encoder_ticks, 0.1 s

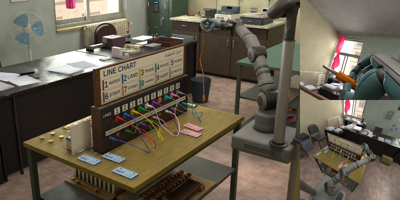R joints 37 30 -6 44 -90 -81 135, 555 -140 559, 44 73 -53, 72 7 69, 2, tips 15 28 90, 15 49 91, 6 38 53. Torso joints 553. Base. Camera -644 1977 942, 57 -76 -32, -80 -60 -1
2474,2393,1982,2551,1026,1130,3588,2,15,28,90,15,49,91,6,38,53,553,0,0,2048

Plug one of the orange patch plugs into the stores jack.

2480,2359,1981,2672,1038,1132,3505,0,19,53,74,21,25,68,6,38,53,553,0,0,2048
